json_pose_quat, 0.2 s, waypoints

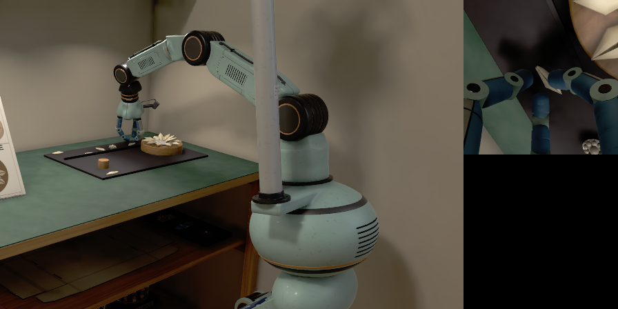R 680 -65 37, 16 -26 -95, -48 82 -31, 18, tips 0 -17 147, 14 8 146, -15 8 146. Base. Camera -804 1252 518, 60 -76 -25, -77 -63 9
{"arm": {"position": [0.680, -0.065, 0.037], "rotation": [0.044, -0.261, 0.953, -0.149], "gripper": 0.018, "thumb": [0.000, -0.017, 0.147], "index": [0.014, 0.008, 0.146], "middle": [-0.015, 0.008, 0.146]}, "base": [0.000, 0.000, 0.000]}

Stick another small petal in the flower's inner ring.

{"arm": {"position": [0.681, -0.065, 0.027], "rotation": [0.045, -0.256, 0.954, -0.150], "middle": [-0.014, 0.008, 0.146]}}
